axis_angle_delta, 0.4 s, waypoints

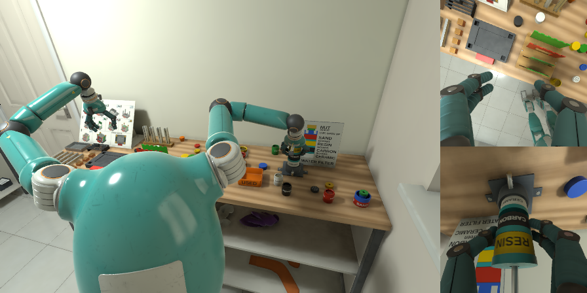R 373 -617 113, 43 -27 -86, 53 85 -1, 49, tips 0 -33 145, 12 32 146, -12 33 147. L 546 244 284, 25 -5 -97, -16 -99 1, 70, tips 0 44 145, 12 -43 146, -12 -43 146. Base. Camera -529 -148 708, 87 -11 -49, -16 -99 -6

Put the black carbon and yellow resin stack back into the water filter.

right position: 0.0 0.1 -0.9; rotation: -0.17 0.60 0.78 0.1; gripper: 3.4; thumb: 0.0 1.3 -0.3; index: 0.0 -0.9 -0.2; middle: 0.0 -1.1 -0.2
left position: 0.0 0.0 0.0; gripper: 7.0; thumb: 0.0 0.0 0.0; index: 0.0 0.1 0.0; middle: 0.0 0.1 0.0
base: 0.0 0.0 0.0
